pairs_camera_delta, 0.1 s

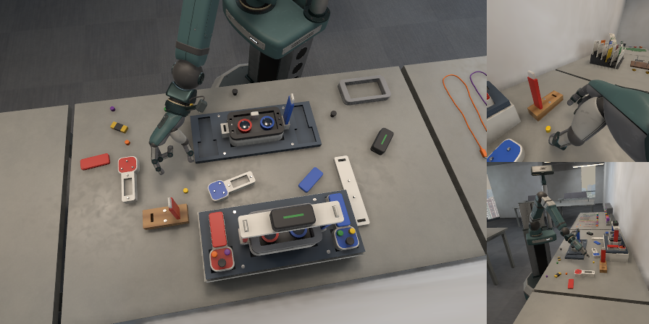R -182 5 792, 25 84 48, -89 39 -23, 45, tips 15 6 124, 15 89 125, 6 44 74. Base. Camera 826, 3 -39 -92

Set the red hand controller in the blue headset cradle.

position x=-68 y=+9 z=+6 rotation rx=-2.8 ry=+3.9 rz=+5.5 grip=+1 thumb thumb_x=+0 thumb_y=-1 thumb_z=+0 index index_x=+0 index_y=+0 index_z=+0 middle middle_x=+0 middle_y=+0 middle_z=+0
